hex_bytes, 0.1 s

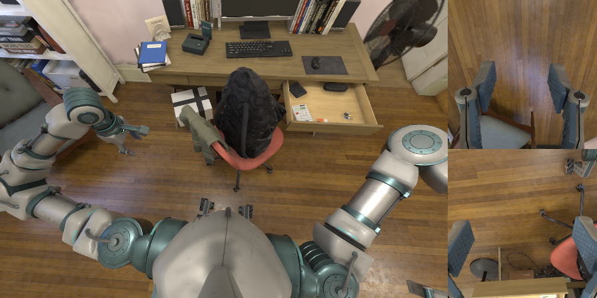R 510 500 -158, 1 100 0, -99 1 14, 96. L -318 521 242, 0 100 2, -13 2 -99, 54. Base. Camera 877, 0 92 40, 100 0 0

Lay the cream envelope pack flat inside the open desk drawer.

8008008008008008000008008008008008008007008069687B8
